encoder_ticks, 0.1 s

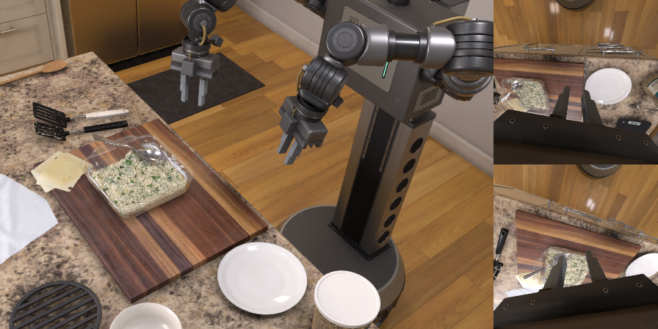R joints 125 14 -123 82 -60 32 131, 616 -132 1110, 13 13 -98, -51 86 4, 36. L joints 131 24 -123 89 -61 35 145, 596 200 1156, 15 -18 -97, 22 96 -14, 23. Torso joints 731. Camera 1305 861 1955, -50 -56 -66, -79 61 8
3471,2202,649,2986,1366,2418,3539,36,3543,2325,646,3058,1349,2442,3696,23,731

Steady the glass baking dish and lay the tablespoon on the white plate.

3467,2238,637,3022,1419,2376,3443,36,3501,2306,676,3052,1410,2392,3702,23,730
